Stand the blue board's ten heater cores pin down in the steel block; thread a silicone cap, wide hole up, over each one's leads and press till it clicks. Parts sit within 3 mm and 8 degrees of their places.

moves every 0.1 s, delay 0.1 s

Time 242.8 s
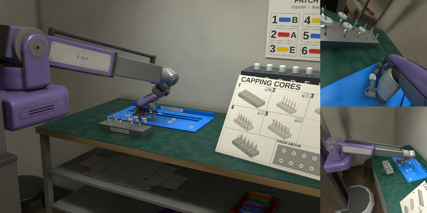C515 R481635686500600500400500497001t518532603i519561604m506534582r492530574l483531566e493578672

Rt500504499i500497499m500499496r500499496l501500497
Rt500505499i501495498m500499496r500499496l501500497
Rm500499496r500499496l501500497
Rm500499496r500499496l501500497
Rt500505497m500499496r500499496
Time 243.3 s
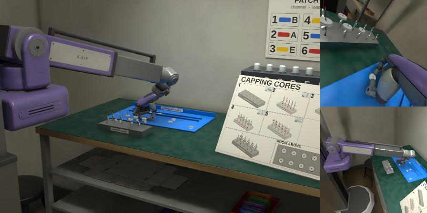C515 R481634686500600500400500497000t518533605i519561604m507532576r492529569l483531560e493577672

R500496499r500500496l500500498
R499492499m500500497
R496488497500500499500
R491486494501501499500r500500497
R481482488501502498500m500501498
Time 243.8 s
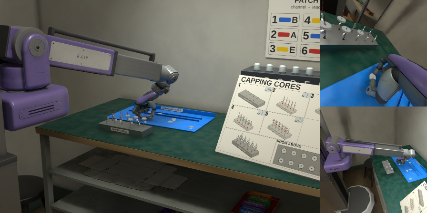C515 R480631685501600500400501497000t518533604i519562605m507531572r492529565l483531557e491573671

R469477482502503497500
R459471477502504496500
R453467474503505495500
R452467473503505496500
R456469475503504496500
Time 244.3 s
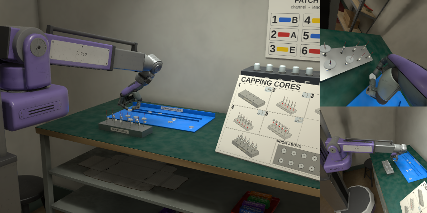C515 R460617675508600504400508505000t518533604i519562605m507532570r492528564l483530557e467558654

R465476480502503497500
R475484486501503498500
R488495493
R497503497
hold
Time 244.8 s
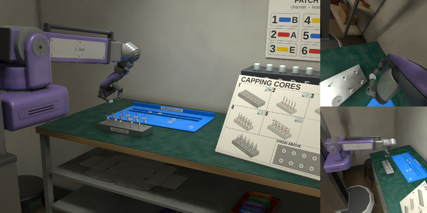C515 R447608668513599506401513510000t518533604i519562605m507532570r492528564l483530557e454551645

hold
hold
R500500499
R501502500
R502504500500500501500
R502505499
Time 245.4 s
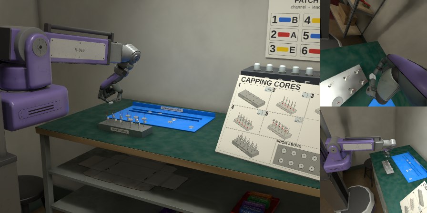C515 R447610668513599506401512510000t518533604i519562605m507532570r492528564l483530557e455553646

R502505499501499502500
R502505499
R502504500500500501500
R501503500
R501503499
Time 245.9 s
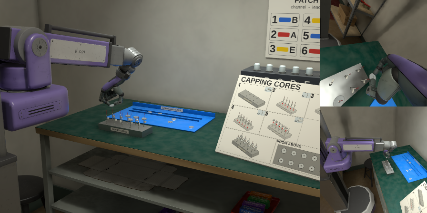C515 R448613668510599506401510509000t518533604i519562605m507532570r492528564l483530557e456555646

R501502499
R500502499
R501501500
hold
R502499500
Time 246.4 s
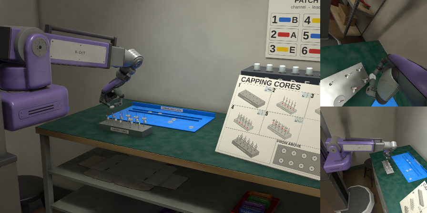C515 R448614668510599506401510509000t518533604i519562605m507532570r492528564l483530557e457556646

R502499500
hold
hold
hold
hold
R501499499
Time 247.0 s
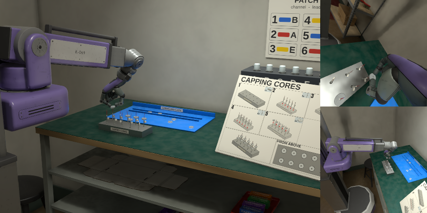C515 R449614669510599506401510509000t518533604i519562605m507532570r492528564l483530557e457556646

R501500499
hold
R500501500
R500502500
R500502499
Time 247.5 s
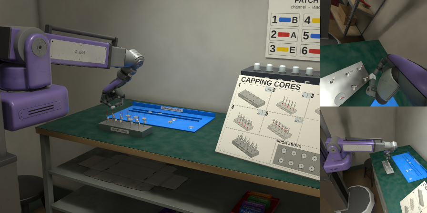C515 R449615669510599506401510509000t518533604i519562605m507532570r492528564l483530557e457557647

hold
hold
Rt501504498
hold
hold
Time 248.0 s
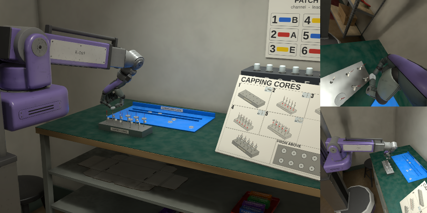C515 R449615669510599506401510509000t518533604i519561605m507532570r492528564l483530557e457557646

Ri500494497
hold
hold
hold
R501504499498500505500
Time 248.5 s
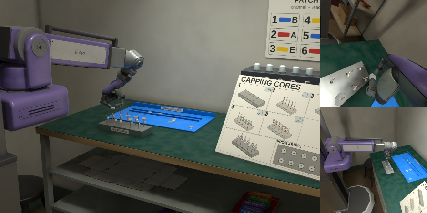C515 R449615669510599506401510509000t518533604i518561605m507532570r492528564l483530557e457557646

R501508499495500509500
R501510500494500510500
R499510499494500509500
R499508498496500506500
R500506499
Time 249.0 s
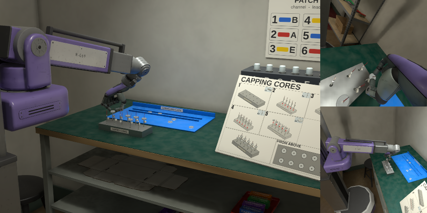C515 R448620668495600498401495509000t519533604i518561605m507532570r492528564l483530557e464565651

R500505499
R500505499
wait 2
R500500499
R500499499
hold
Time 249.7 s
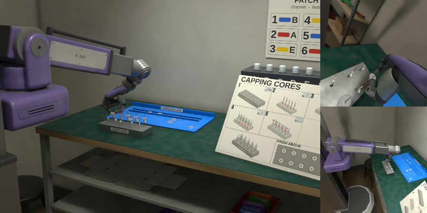C515 R448621668495600497401495509000t519533604i518561604m507532570r492528564l483530557e464566651

Rt499504498i501494497
hold
hold
hold
hold
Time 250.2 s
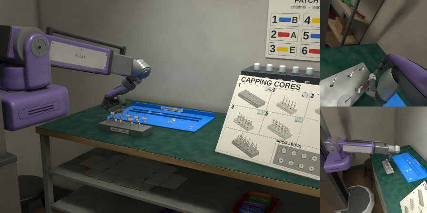C515 R448621668495600497401495509000t518533604i518561604m507532570r492528564l483530557e464566651

R500499499t500502499i501497498r500500499
R500498499t501500500i500501500r500500501
Rt500499500r499500500
R501497500r500500499
R501495500t499497500i499502501m500500503r500500502l500500502
R500491499t499494500i499506501m500501508r500501505l500500505
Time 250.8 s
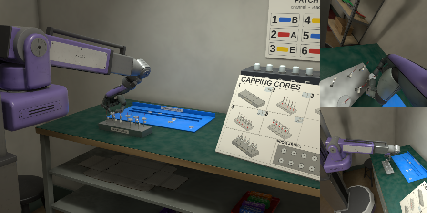C515 R448620668495600497401495509000t518532604i518562604m507532570r492528565l483530557e464565651

R500482499i499506501m500500509r499501506l500501509
R502474499m500502510l500501508
R510472501500501500500m500502506r499501503l500501504
R521477503500502500500m500503506r500501503l500501502
R537491507500504499500m500503504r500501503l500501502
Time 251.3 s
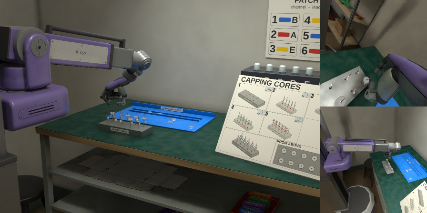C515 R451609669495600498401495510010t517527604i517569606m507534582r492530573l482531565e468556651

R550505510501505499500m500501503r500501503l500501502
R558513511501506499500m500501503r500501503l500501502
R562516511501507498500l500501502
R563516511501507498500r500500502l500500504
R562517512501506498500l500500503
